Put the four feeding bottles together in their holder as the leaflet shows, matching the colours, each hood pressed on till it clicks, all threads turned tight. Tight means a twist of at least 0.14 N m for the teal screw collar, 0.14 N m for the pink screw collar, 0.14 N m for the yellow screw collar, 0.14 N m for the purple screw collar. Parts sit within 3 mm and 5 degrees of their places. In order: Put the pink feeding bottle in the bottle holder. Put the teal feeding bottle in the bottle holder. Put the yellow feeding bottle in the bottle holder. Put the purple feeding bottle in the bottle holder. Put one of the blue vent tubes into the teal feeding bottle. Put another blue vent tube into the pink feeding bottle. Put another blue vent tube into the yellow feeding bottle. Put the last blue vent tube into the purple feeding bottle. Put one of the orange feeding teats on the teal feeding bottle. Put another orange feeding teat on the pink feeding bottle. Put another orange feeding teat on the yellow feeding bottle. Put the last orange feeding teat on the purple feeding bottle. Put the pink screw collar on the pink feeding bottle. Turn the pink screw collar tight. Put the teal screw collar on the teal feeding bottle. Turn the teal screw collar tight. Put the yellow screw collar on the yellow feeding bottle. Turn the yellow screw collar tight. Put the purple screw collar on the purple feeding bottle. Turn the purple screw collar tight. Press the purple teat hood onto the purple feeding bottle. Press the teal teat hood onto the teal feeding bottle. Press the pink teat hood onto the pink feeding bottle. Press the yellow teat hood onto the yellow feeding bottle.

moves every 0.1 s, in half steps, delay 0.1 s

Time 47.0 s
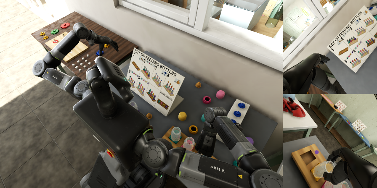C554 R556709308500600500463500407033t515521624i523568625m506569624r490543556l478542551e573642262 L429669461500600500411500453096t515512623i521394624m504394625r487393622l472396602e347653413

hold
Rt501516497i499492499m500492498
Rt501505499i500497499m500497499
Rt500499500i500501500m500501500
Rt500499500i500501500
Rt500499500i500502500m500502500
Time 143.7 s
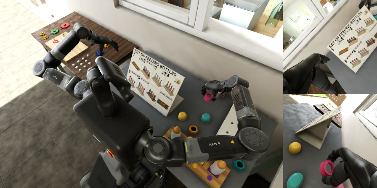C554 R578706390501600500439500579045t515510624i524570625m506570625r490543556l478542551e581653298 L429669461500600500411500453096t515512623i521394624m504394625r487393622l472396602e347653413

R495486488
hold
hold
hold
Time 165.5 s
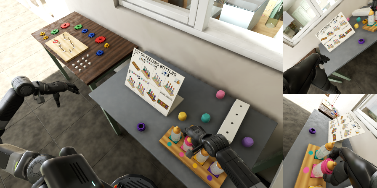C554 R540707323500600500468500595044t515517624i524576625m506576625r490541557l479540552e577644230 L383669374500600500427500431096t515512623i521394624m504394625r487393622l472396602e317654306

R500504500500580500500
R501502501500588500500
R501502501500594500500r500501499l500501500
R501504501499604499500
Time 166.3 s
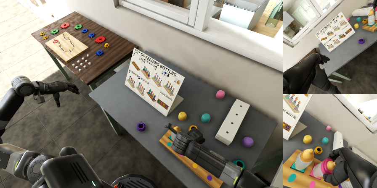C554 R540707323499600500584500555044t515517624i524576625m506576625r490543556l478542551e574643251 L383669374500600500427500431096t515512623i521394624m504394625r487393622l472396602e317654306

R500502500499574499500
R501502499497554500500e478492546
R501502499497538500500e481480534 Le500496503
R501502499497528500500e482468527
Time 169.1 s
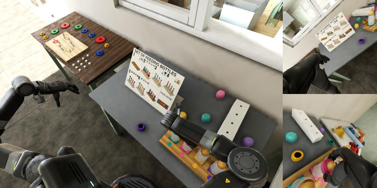C554 R540707323500600500595500467044t514516624i524576625m506576625r490543556l478542551e562634275 L383669374500600500427500431096t515512623i521394624m504394625r487393622l472396602e317653305

R503502500500508500500
R503502500500516500500
hold
R501502499500508500500
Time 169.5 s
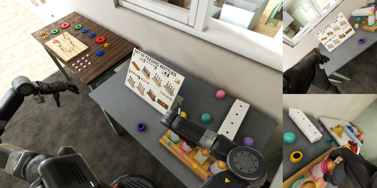C554 R540707324500600500593500462044t514516624i524576625m507576625r490543556l478542551e562634276 L383669374500600500427500431096t515512623i521394624m504394625r487393622l472396602e317653305

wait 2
Rt508527494i498486497m499486496
Rt503509499i499495499m500495499
Rt500499500i500501500m500501500
Rt500499500m500501500
Rt501499500i500502500m500502500
Rt501499500i500502500m500502500
Rt501494500i500506500m500505500r500499501l500499501
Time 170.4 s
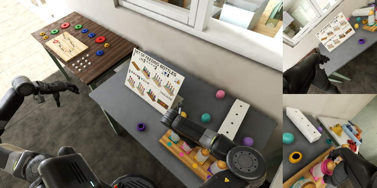C554 R540707323500600500592500461049t513513624i525577625m507578625r490543556l478542551e562634276 L383669374500600500427500431096t515512623i521394624m504394625r487393622l472396602e317653305

R503494500500498500500t501490500i499511500m500510500r500497503e496484499
R503474500500492500500t501490500i499511500m500511500r500498506l501498505e493458490
R506446497500480500500t501495500i499506500m499507500l501499503e495436473
R520416491500464500500i500502500r500500503l501499505
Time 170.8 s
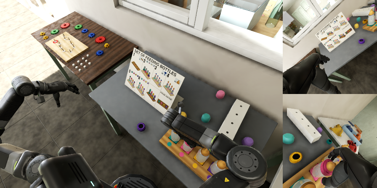C554 R540705324500600500593500463068t514505624i524588625m507588625r490540559l478540553e561631276 L383669374500600500427500431096t515512623i521394624m504394625r487393622l472396602e317653305

R545410482500448500500r500500502l500499504
R586440466500432500500r500500502
R613476456501420501500r500500502
R618496456501412501500r500500502l501500501
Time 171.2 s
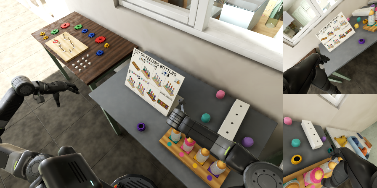C554 R548689321500600500600500495072t515503624i524590625m506590625r490540563l478539558e566623259 L383669374501600500427501431096t515512623i521394624m504394625r487393622l472396602e317653306

R610498459500408500500r500500502
R599498465500408497500r500500502
R590500468501410499500
R583502472501414499500
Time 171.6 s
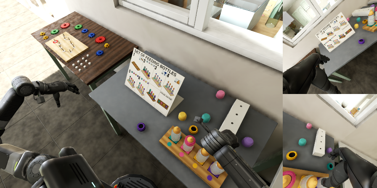C554 R570688312500600500585501553071t515503624i524590625m506590625r490540565l479539559e575636224 L383669373500600500427501431096t515512623i521394624m504394625r487393622l472396602e317653305

R580504472500418500500
R577508475500422500500
R575516475500426500500
R570528477503426500500
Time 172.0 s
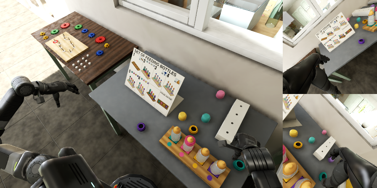C554 R586688306500600499543501590071t515503624i524590625m506590625r490540566l479539559e573648206 L383669373501600500427501431096t515512623i521394624m504394625r487393622l472396602e317653305

R566544478501426499500
R562562479501426499500
R549590484500422500500
R535614490500422500500
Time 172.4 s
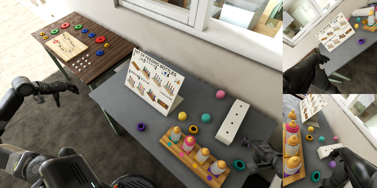C554 R599695301500600500495500600071t515503624i524590625m506590625r490540566l479539559e573649206 L383669373500600500427501431096t515512623i521394624m504394625r487393622l472396602e317653306

R520630497501430499500
R508628500501440499500
R501606501501458499500
R499576501501474499500
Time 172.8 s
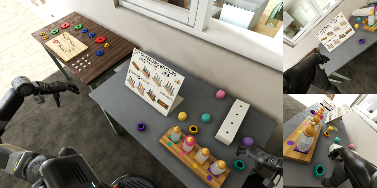C554 R604719299500600500449500586071t515503624i524590625m506590625r490540566l479539559e577651220 L383669374500600500427500431096t515512623i521394624m504394625r487393622l472396602e317653306

R499540501
R500516500500496500500
R500504500
hold
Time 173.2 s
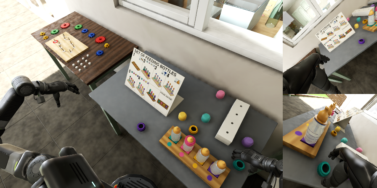C554 R604729299500600500440500580071t515503624i524590625m506590625r490540566l479539559e577655226 L383669374500600500427500431096t515512623i521394624m504394625r487393622l472396602e317653306

hold
hold
hold
R500502503
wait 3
R500522503t500505500i500495500m500495500
R501538504
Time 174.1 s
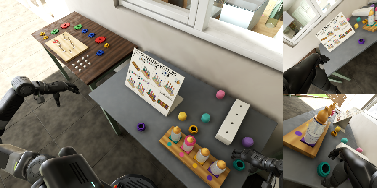C554 R604729299500600500440500580071t515503624i524590625m506590625r490540566l479539559e577655226 L383669374500600500427500431096t515512623i521394624m504394625r487393622l472396602e317653306

R501548504m500495500
R503542503t500504500i500495500m500495500
R500528503t500504500i500495500m500495500
R500512500t500504500i500495500m500495500
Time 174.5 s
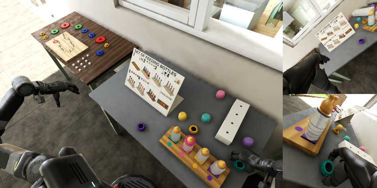C554 R604737300500600500440500580061t515508624i524584625m506584625r490540566l479539559e577658230 L383669374500600500427500431096t515512623i521394624m504394625r487393622l472396602e317653306

R500504500t500504500i500495500m500495500
Rt500504500i500495500m500495500
Rt500504500i500495500m500495500
Rt500499500i500495500m500495500
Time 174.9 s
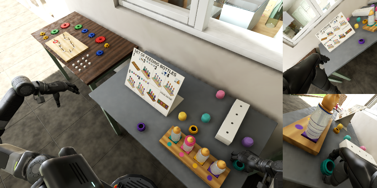C554 R604738300500600500440500580050t515513624i524578626m506578626r490540566l479539559e577659230 L383669373500600500427500431096t515512623i521394624m504394625r487393622l472396602e317653306

Rt501504500i500498500m500498500
Rt501514498i499495499m500496498r500500498l500501498
Rt502523496i499493498m500493497r500500497
Rt501523496i499490498m500491497l501500497
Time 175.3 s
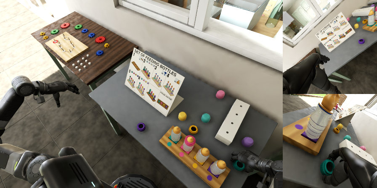C554 R604738300500600500440500580047t515513624i524575626m506575626r490540566l479539559e577659230 L383669374500600500427500431096t515512623i521394624m504394625r487393622l472396602e317653306

Rt501522496i499488498m500488497r500500497l501500498
R500490500i499487498r500500497l501501498
R500468500500496500500l500500498
R501434501500488500500m500489497r500500497l500500498
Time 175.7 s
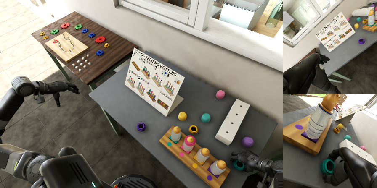C554 R604737300500600500440500580045t515515624i524575625m506575625r490540562l479540556e577658230 L383669374500600500427500431096t515512623i521394624m504394625r487393622l472396602e317653306

R501400501500480500500
R493374504500470500500t501523496r500501497l500501498
R483364509500462500500
R462370519500454500500e500454525
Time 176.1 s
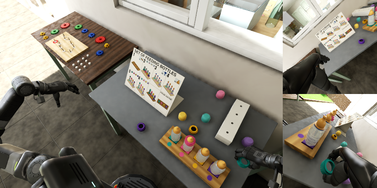C554 R604719300500600501430500572045t515515624i524575625m506575625r490540559l479540553e577653228 L383669373500600500427500431096t515512623i521394624m504394625r487393622l472396602e317653306

R435384532499446501500t502523496r500501498l500501498
R407410544497436500500
R386440554497428500500
R375462559499422501500r499502499e490472579
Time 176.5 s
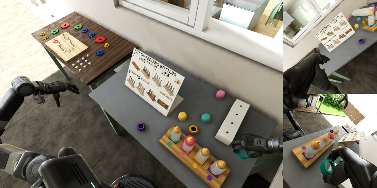C554 R592696306500600501410500543045t515515624i524575625m506575625r490541556l478541551e577645234 L383669373500600500427500431096t515512623i521394624m504394625r487393622l472396602e317653305

R372476562499420501500e483472592
R369482562500420500500e474474601
R369484560500422500500e469478604
R369484560499428501500e457480607
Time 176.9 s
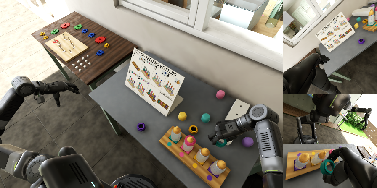C554 R568690318500600500400500490045t515515624i524575625m506575625r490543556l478541551e574641251 L383669374500600500427500431096t515512623i521394624m504394625r487393622l472396602e317653305

R372484559499434501500e450480608
R371486561499442501500e442482605
R371486561501452501500e433484600
R390514549501460501500e439500586
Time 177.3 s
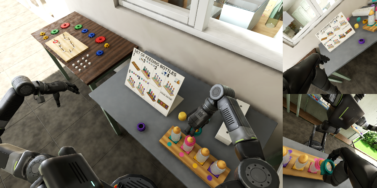C554 R542686331500600500416500446045t515515624i524575625m506575625r490543556l478541551e565637272 L383669374500600500427500431096t515512623i521394624m504394625r487393622l472396602e317653305

R427560532501468501500e455522563
R463588515500476500500e474536539
R487584504e488532521
R500552500501496501500
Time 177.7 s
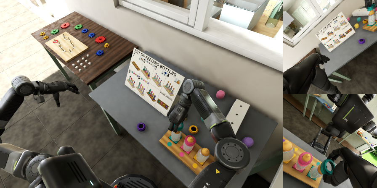C554 R525694339500600499431500428045t515515624i524575625m506575625r490543556l478541551e556641286 L383669374500600500427500431096t515512623i521394624m504394625r487393622l472396602e317653305

R503526497
hold
hold
R501500499
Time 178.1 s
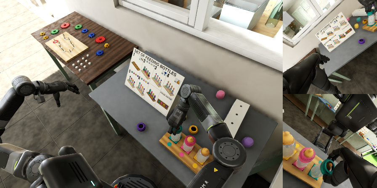C554 R525701339500600500432500427045t515515624i524575625m506575625r490543556l478541551e556644287 L383669374500600500427500431096t515512623i521394624m504394625r487393622l472396602e317653306

hold
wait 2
R503500497
hold
hold
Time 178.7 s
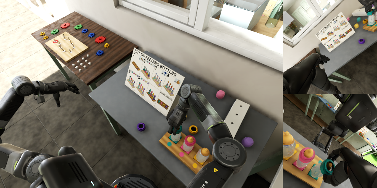C554 R525701339500600500432500427045t515515624i524575625m506575625r490543556l478541551e556644287 L383669374500600500427500431096t515512623i521394624m504394625r487393622l472396602e317653305

hold
R503504497
R501508496
R501512493
R501514496
R501514499
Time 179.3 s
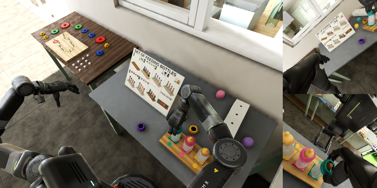C554 R525702338500600500432500427045t515515624i524575625m506575625r490543556l478541551e556645286 L383669374500600500427500431096t515512623i521394624m504394625r487393622l472396602e317653305

R501514499
R500512497
R500512497
R501510499
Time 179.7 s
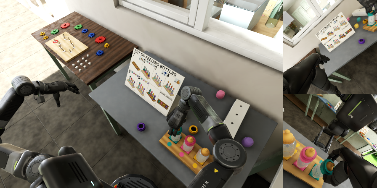C554 R525704338500600500432500427045t515515624i524575625m506575625r490543556l478541551e556646286 L383669374500600500427500431096t515512623i521394624m504394625r487393622l472396602e317653305

R501508499
hold
hold
R503506497500524500500
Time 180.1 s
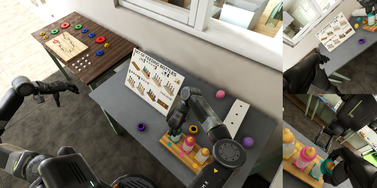C554 R525705338500600500432500427045t515515624i524575625m506575625r490543556l478541551e556646286 L383669374500600500427500431096t515512623i521394624m504394625r487393622l472396602e317653305

R501506499500552500500
R501506499500582500500e543490444
R503506497500602500500t503523496i498488498m500490498
R503506497500612500500
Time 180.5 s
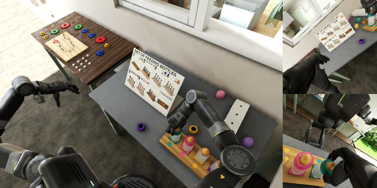C554 R525705338500600500409501458045t514515624i524575625m506575625r490543556l478541551e561646281 L383669374500600500427500431096t515512623i521394624m504394625r487393622l472396602e317653305

R501508499500614500500e551482407
R501508499501614501500e541470412
R501508499501612501500e532462419
R503508497501602501500e519456432
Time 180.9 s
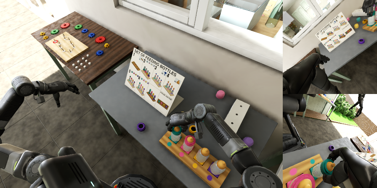C554 R525705338501600500405501532045t515515624i524575625m506575625r490543556l478541551e570643264 L383669374500600500427500431096t515512623i521394624m504394625r487393622l472396602e317653305

R501506499501590501500
R500508497501578501500e493432473
R500508497500568500500e480420492
R501508499500560500500e470416505
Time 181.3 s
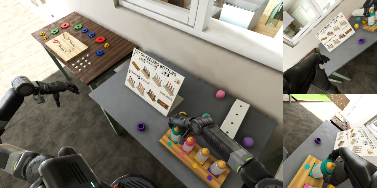C554 R525705338500600500440500580045t515515624i524575625m506575625r490543556l478541551e572633254 L383669374500600500427500431096t515512623i521394624m504394625r487393622l472396602e317653305

R501508499499554501500e475436506
R501508496499554501500e489472500
R500508497500560500500e506516500
R501508499500568500500e516542501
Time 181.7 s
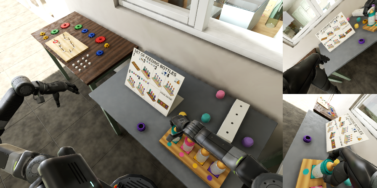C554 R525705338500600500473500596045t515515624i524575625m506575625r490543556l478541551e568622255 L383669374500600500427500431096t515512623i521394624m504394625r487393622l472396602e317653305

R503508500500572500500e516558513
R503508500500584500500
R503508500500600500500
R503508500499610499500e460494584
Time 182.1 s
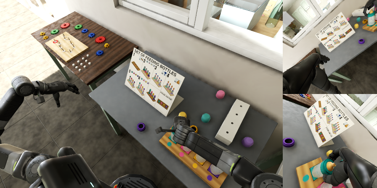C554 R525705338499600500525500597045t515515624i524575625m506575625r490543556l478541551e570631257 L383669374500600500427500431096t515512623i521394624m504394625r487393622l472396602e317652305

R501508499499614499500e446490595
R501508499499614499500e437488596
R503508500499614499500e435494590
R503508500499614499500e436496580
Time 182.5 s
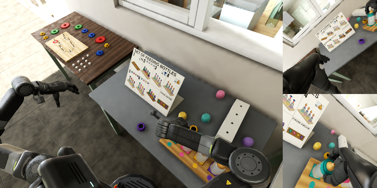C554 R525705338500600500585500553045t515515624i524575625m506575625r490543556l478541551e562630274 L383669374500600500427500431096t515512623i521394624m504394625r487393622l472396602e317653305

R501508499499614499500e441504569
R501508499499604499500e448508556
R501508499499588499500e454496542
R503506500500556500500e465490527
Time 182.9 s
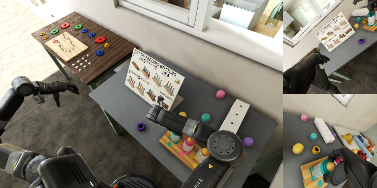C554 R525705338500600500599500483045t515515624i524575625m506575625r490543556l478541551e551631288 L383669374500600500427500431096t515512623i521394624m504394625r487393622l472396602e317653305

R503506500500528500500
hold
hold
hold
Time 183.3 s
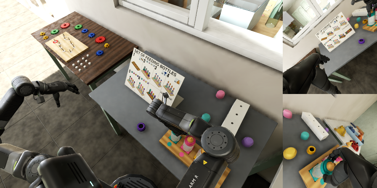C554 R525705338500600500594500466045t515515624i524575625m506575625r490543556l478541551e547630291 L383669374500600500427500431096t515512623i521394624m504394625r487393622l472396602e317653306

R503502500
hold
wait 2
R501502499
hold
